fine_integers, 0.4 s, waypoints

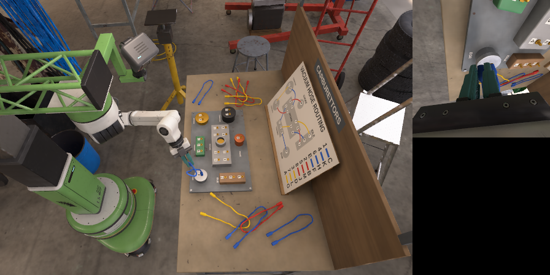R 584 36 98, 36 -38 -85, 89 43 18, 12. Base. Camera 730 -493 1125, -5 55 -84, 100 0 -7
58399,3553,9791,14407,21701,-1647,1222,0,0,0

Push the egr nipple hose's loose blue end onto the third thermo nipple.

60419,8545,15791,16993,20289,-4091,45,-74,-3,0
